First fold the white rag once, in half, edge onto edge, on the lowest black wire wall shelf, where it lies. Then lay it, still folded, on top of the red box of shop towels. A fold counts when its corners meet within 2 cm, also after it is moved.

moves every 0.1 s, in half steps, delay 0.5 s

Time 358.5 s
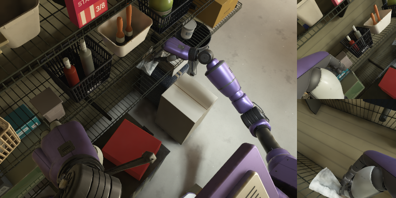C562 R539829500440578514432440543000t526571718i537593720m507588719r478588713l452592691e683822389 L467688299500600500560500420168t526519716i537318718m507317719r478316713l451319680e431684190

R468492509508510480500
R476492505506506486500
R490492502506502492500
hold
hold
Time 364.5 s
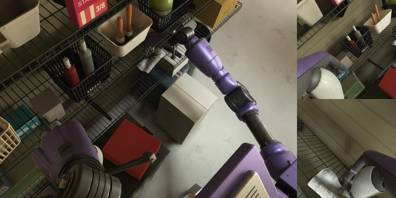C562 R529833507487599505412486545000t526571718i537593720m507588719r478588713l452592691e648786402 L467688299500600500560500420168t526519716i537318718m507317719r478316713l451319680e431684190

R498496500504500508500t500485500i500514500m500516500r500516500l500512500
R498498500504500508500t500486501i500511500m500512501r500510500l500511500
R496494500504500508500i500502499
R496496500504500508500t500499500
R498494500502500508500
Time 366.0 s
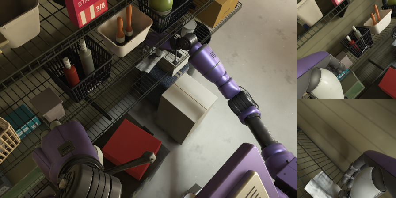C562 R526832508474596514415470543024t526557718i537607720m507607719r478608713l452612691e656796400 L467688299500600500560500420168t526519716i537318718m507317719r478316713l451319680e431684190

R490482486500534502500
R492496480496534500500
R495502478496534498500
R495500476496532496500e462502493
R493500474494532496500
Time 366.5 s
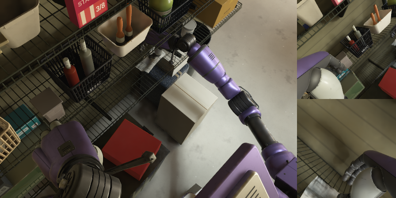C562 R524827510474595517423469556051t526544718i537621720m507621719r478621713l452625691e657797400 L467688299500600500560500420168t526519716i537318718m507317719r478316713l451319680e431684190

R495500476494532496500
R495502478494532496500
R495502478494534494500
R495500478492534494500
R493498476492534494500
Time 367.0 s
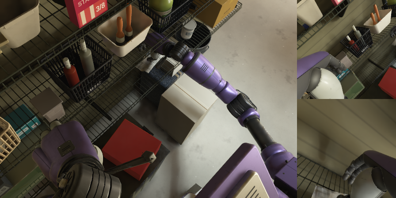C562 R523827505480596522446471579056t526541718i537623720m507623719r478624713l452628691e656801399 L467688299500600499560500420168t526519716i537318718m507317719r478316713l451319680e432684190

R495498478494534494500
R495500478494534494500
R495502478494534494500
R495500478494534494500
R495498478494534494500e417460476
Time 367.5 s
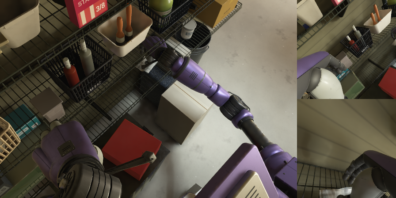C562 R523827500488597521474476594056t526541718i537623720m507623719r478624713l452628691e646802396 L467688299500600499560500420168t526519716i537318718m507317719r478316713l451319680e432684190

R495498478494534494500e415454472
R497498478496534496500
R497498476494534496500
R497500478494534496500
R496500480496532496500
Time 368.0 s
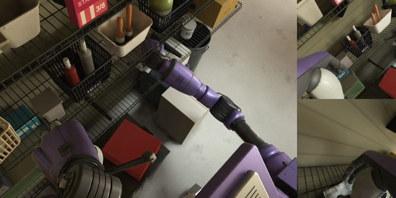C562 R522828495496598518506482598056t526541718i537623720m507623719r478624713l452628691e630798392 L467688299500600500560500420168t526519716i537318718m507317719r478316713l451319680e432684190

R498498480498526496500
R500496484498518496500
R502498490498510496500
R502498494
hold
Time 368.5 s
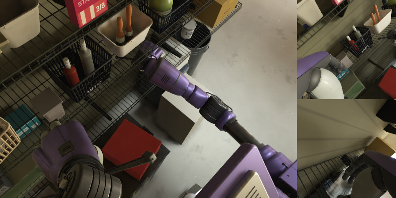C562 R521828489503599512540488591056t526541718i537623720m507623719r478624713l452628691e608785385 L467688299500600500560500420168t526519716i537318718m507317719r478316713l451319680e432684190

hold
R504504500496498504500
R506512500488500508500
R508518502484500510500
R506518500486500510500
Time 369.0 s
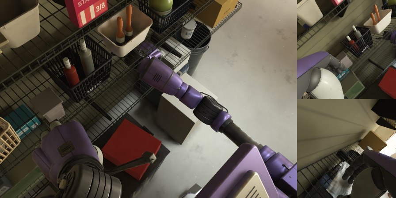C562 R521828487506599510548488587056t526541718i537623720m507623719r478624713l452628691e601779381 L467688299500600500560500420168t526519716i537318718m507317719r478316713l451319680e432684190

R506516498490500506500
R506514496494500504500
R504514496496500504500
R506512496498498504500
R512506492500492502500
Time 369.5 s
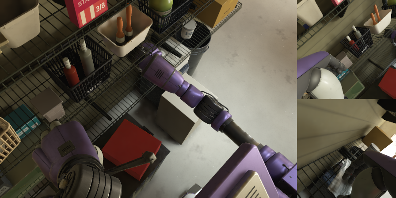C562 R521832488500600500548500588056t526541718i537623720m507623719r478624713l452628691e602777382 L467688299500600500560500420168t526519716i537318718m507317719r478316713l451319680e431684190

R520506486500484500500
R530506483498478500500
R539506479496472500500i499501500
R543506477496468500500e569554524
R545506477494464500500m501500500
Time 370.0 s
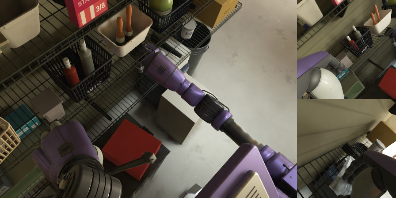C562 R521835488498600495547505588055t526541718i537623719m507623719r478624713l452628691e602777382 L467688298500600500560500420168t526519716i537318718m507317719r478316713l451319680e431684190

R547504477492462500500
R547504479490464500500m500501500
R547504479490464498500
R544504481492464498500
R542504481492464498500
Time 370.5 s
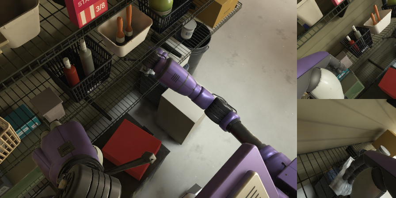C562 R529836483499600499524501597056t526541718i536623719m507623719r478624713l452628691e621796389 L467688299500600500559500420168t526519716i537318718m507317719r478316713l451319680e431684190

R542504483492464498500
R540506483498466500500i501500500
R536512485510472504500
R528516485520480508500i500499500e578544488
R520518484526486511500
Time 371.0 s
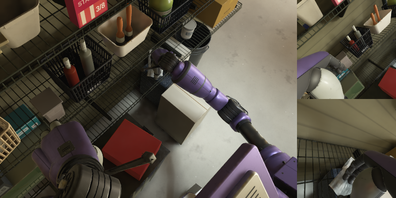C562 R540836477500600498489502599056t526541718i536623719m507623719r478624713l452628691e644808393 L467688298500600500559500420168t526519716i537318718m507317719r478316713l451319680e431684190

R516520486528490513500
R514522486528492515500
R516522488526488515500
R524520489522480513500m500499501
R530518491518476510500
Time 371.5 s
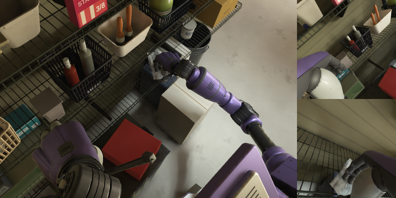C562 R549837474496599511464489592056t526541718i537623719m507623719r478624713l452628691e666816393 L467688299500600500559500420168t526519716i537318718m507317719r478316713l451319680e431684190

R534518491516474512500
R534522489518480516500m500497500
R532524485522490521500
R526526483525498523500m500496499
R518526486527502523500e522576423
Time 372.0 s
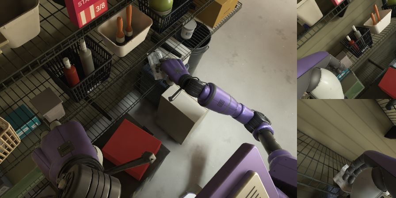C562 R553840472480591537453458578057t526541718i537623719m507625720r478624713l452628691e695829383 L467688298500600500559500420168t526519716i537318718m507317719r478316713l451319680e431684190

R510518490527502523500
R502508498528502521500m500497499
R496500504528502521500m500499499
R494500508528502521500m500501500e426594400
R494498508524502517500e426576416
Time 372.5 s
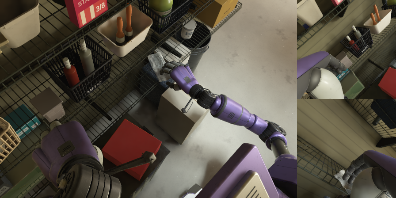C562 R558843470462577552455436562056t526541718i537623719m507624720r478624713l452628691e713837371 L467688299500600500559500420168t526519716i537318718m507317719r478316713l451319680e431684190

R496482504516504510500m500502500e441544453
R498462502m500501500e464514491
R500454498e487490522
R500464498e499484530
R500482500500500500500e496492518
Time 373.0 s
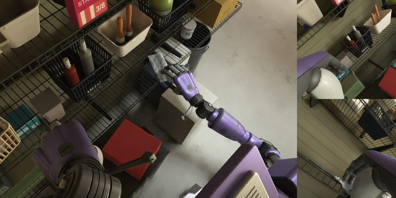C562 R557843472449552568469415542055t526541718i537623719m507622719r478624713l452628691e709858348 L467688299500600500560500420168t526519716i537318718m507317719r478316713l451319680e432684190

Re490498506
R502498498
R502496498
hold
hold
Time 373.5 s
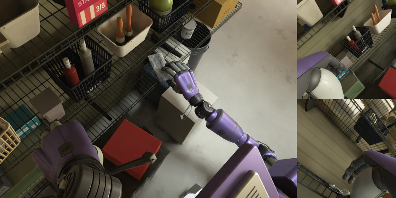C562 R557834472449548571472412539056t526541718i537623719m507623719r478624713l452628691e705862345 L467688299500600500560500420168t526519716i537318718m507317719r478316713l451319680e431684190

R500498500
hold
hold
hold
R502502496t500505500i500496500m500496500r500495500l500495500
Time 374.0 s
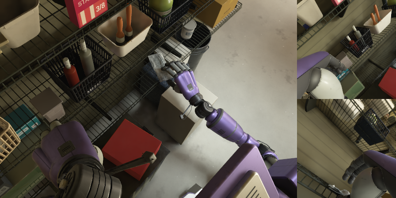C562 R557834472448547571472412538056t526541718i537623719m507623719r478624713l452628691e705861345 L467688299500600500560500420168t526519716i537318718m507317719r478316713l451319680e431684190

R504506494
R504508494t500504500i500495500m500496500r500495500l500495500
R504504496t500504500i500496500m500496500r500495500l500495500
R504502496t500504500i500496500m500496500r500495500l500495500
R504502496t500504500i500495500m500496500r500495500l500495500
R504504496t500504500i500495500m500496500r500495500l500495500
R504504496t500504500i500495500m500496500r500495500l500494500
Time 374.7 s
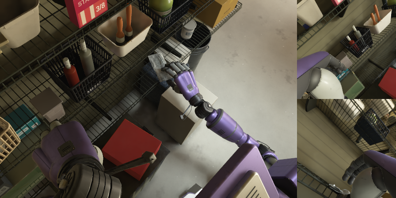C562 R557835472448547571472412538049t526545718i537619719m507620719r478620713l452624691e705861344 L467688299500600500560500420168t526519716i537318718m507317719r478316713l451319680e431684190

R504504496t500504500i500495500m500496500r500495500l501494500
R504504496t500504500i500495500m500496500r500495500l501494500
R504504496t500504500i500495500m500496500r500495500l500495500
R502504496t500504500i500495500m500496500r500495500l500495500
R502502496t500504500i500495500m500496500r500495500l500495500
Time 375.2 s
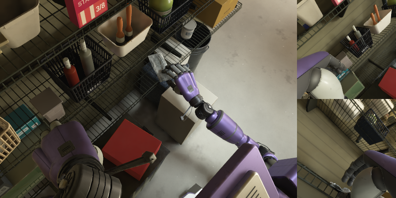C562 R558837471448547571472412538036t526550718i537612719m507614719r478612713l451616691e705863342 L467688299500600500560500420168t526519716i537318718m507317719r478316713l451319680e431684190

R502502496t500504500i500495500m500496500r500495500l500495500
Rt500504500i500495500m500496500r500495500l500495500
R502498498t500505500i500495500m500496500r500494500l500495500
Rt499505500i500495500m500495500r500494500l500495500
Rt499505500i500494500m500495500r500494500l500495500
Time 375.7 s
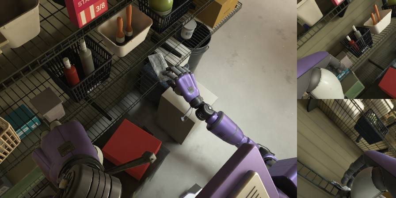C562 R558839470448547571472412538022t527557718i537604719m507607719r478604713l452606691e705864340 L467688299500600500560500420168t526519716i537318718m507317719r478316713l451319680e431684190

Rt500505500i500494500m500495500r500494500l500494500
Rt500505500i500494500m500495500l500495500
Rt500505500i500495499m500495500
Rt500507500m500495500
Rt500503499m500495500
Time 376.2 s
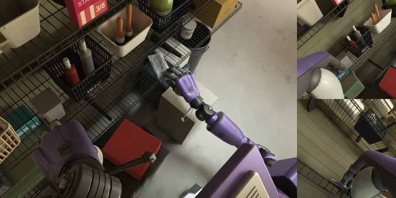C562 R559839470448547571472412538008t527564718i537596720m507600719r478594713l452598691e705864340 L467688299500600500560500420168t526519716i537318718m507317719r478316713l451319680e431684190

R502496496t501505499m500499500
Rt501510497i499492498m500499499
Rt502516495i499490497m500498498
R500498500t502519494i499488496
hold
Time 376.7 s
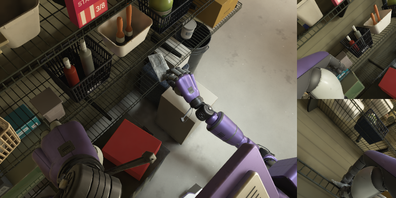C562 R559839470448547571472412538000t526568719i537592721m507592719r478589713l452591691e705864340 L467688299500600500560500420168t526519716i537318718m507317719r478316713l451319680e431684190

hold
hold
R502480496494500496500
R504462494488500490500
R506440492480500486500
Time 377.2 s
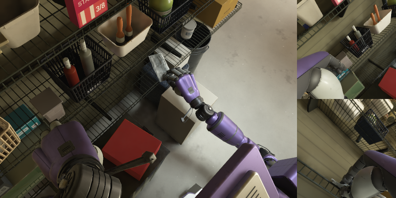C562 R559839470448547571472412538000t525569719i537592721m507590718r478589713l452591691e706864340 L467688299500600500560500420168t526519716i537318718m507317719r478316713l451319680e431684190

R508438488474498481500
R508432484473496477500
R510428480473492475500e515386610
R511424470473488475500e506394594
R513424460473484477500
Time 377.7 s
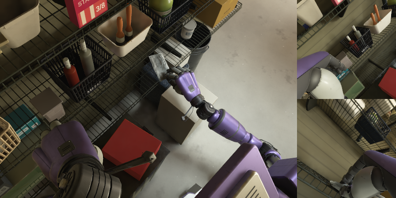C562 R559835469451553569470415543000t526569719i537592721m507589718r478588713l452591691e710859347 L467688299500600500560500420168t526519716i537318718m507317719r478316713l451319680e431684190

R515422452476480479500
R515424446478476479500
R511430446480474480500
R507432448482472482500
R501438450484470484500
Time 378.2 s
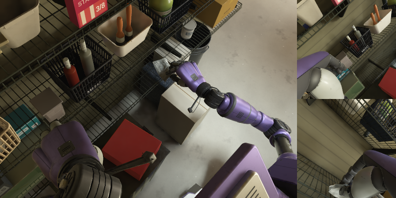C562 R562819463461577551453436561000t526569719i537592721m507589718r478588713l452591691e718831374 L467688299500600500560500420168t526519716i537318718m507317719r478316713l451319680e431684190

R497444452488468486500
R491450456492466488500
R489452458494466490500
R489454458494468490500
R489456458494468490500
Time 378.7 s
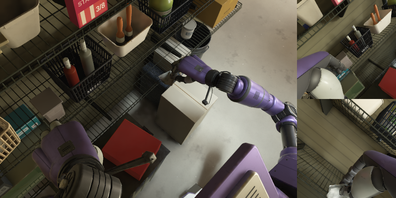C562 R565803447470591529430458557000t525569719i537592721m507589718r478588713l452591691e721805389 L467688299500600500560500420168t526519716i537318718m507317719r478316713l451319680e431684190

R487456458494468490500
R485456458494468488500
R487456456494468488500
R485456456494468488500
R485460456494468488500
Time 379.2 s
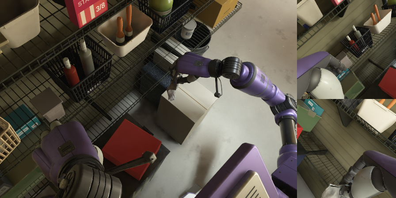C562 R563792435476596515410472535000t525569719i537592721m507589718r478588713l452591691e715794396 L467688299500600500560500420168t526519716i537318718m507317719r478316713l451319680e431684190

R481462454494468488500
R473468447498466490500e428468516
R467474439500466492500e428470512
R462480435500466496500e422484508
R456484433500466498500
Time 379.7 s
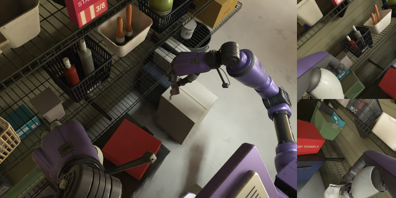C562 R561782422485599504401485506000t525570718i537592721m507589718r478588713l452591691e701786402 L467688299500600500560500420168t526519716i537318718m507317719r478316713l451319680e431684190

R454490431500466498500
R452490429502466498500
R454488429502466498500
R454488429502466498500
R456492429500466496500
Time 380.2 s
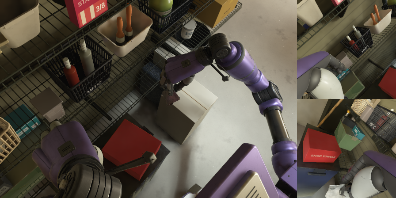C562 R553775407493600499404493474000t525570718i537592721m507589718r478588713l452591691e683777406 L467688298500600500560500420168t526519716i537318718m507317719r478316713l451319680e432684190

R456492429500466496500
R452490425500466498500
R450492421502466498500e409488478
R450498423502472500500e417490476
R450502425502482500500
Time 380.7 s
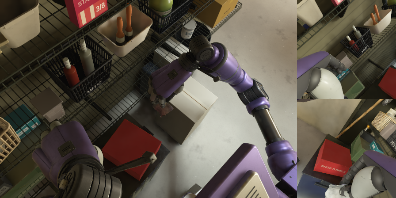C562 R539773387498600499419498442000t525570718i537592721m507589718r478588713l452591691e657774406 L467688299500600500560500420168t526519716i537318718m507317719r478316713l451319680e432684190

R452508427500492502500
R452512429500498502500
R452516431
R452514431
R454514431500500502500
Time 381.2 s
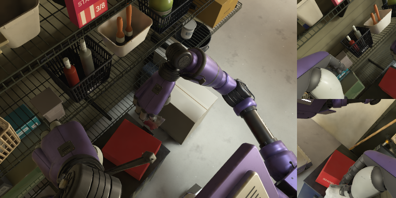C562 R527773369500600500437500422000t525570718i537592721m507589718r478588713l452591691e638770402 L467688298500600500560500420168t526519716i537318718m507317719r478316713l451319680e432684190

R454514433502500500500e460494481
R457512439504502500500e474464491
R461510443506502498500e478454491
R463510447508502498500e466468483
R463512447508502498500e457486475
